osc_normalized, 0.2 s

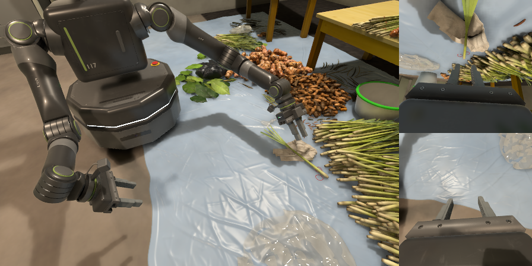R 612 -17 179, -10 62 -78, 99 16 0, 60. L 557 639 109, 69 15 -71, -21 98 0, 26. Camera 989 112 708, -71 18 -68, 33 94 -9

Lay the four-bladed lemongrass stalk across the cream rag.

[0.000, 0.000, 0.000, 0.000, 0.000, 0.000, -0.08, -0.064, -0.024, 0.160, 0.008, 0.000, 0.005, -0.20]
